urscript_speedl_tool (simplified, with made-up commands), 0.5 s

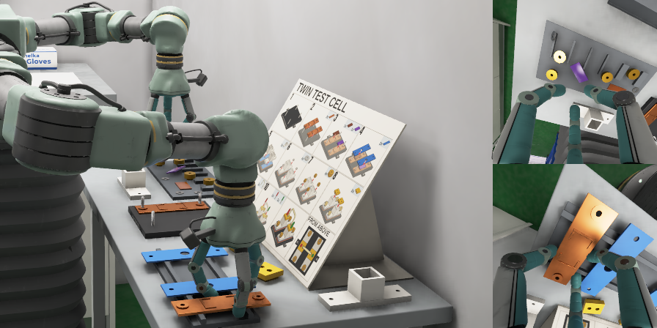R -4 513 1119, 0 100 0, -33 0 95, 48, tips 0 -38 146, 21 16 145, -25 17 145. L -159 434 1819, 0 100 0, 94 0 -35, 34, tips 0 25 147, 22 -13 147, -22 -13 147. Base. Camera 535, 1 27 96, 100 -4 0

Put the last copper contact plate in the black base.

right: speedl(in_tool([-0.001, 0.003, -0.028, 0.00, 0.00, 0.00]), a=5)
right: rq_move(198)
right: set_thumb([0.000, 0.002, 0.000])
right: set_index([0.010, -0.008, 0.002])
right: set_middle([-0.005, -0.007, 0.002])
left: speedl(in_tool([0.000, 0.000, 0.000, 0.00, 0.00, 0.00]), a=5)
left: rq_move(193)
left: set_thumb([0.000, 0.000, 0.000])
left: set_index([0.000, 0.000, 0.000])
left: set_middle([0.000, 0.000, 0.000])
set_base([0.000, 0.000, 0.000])
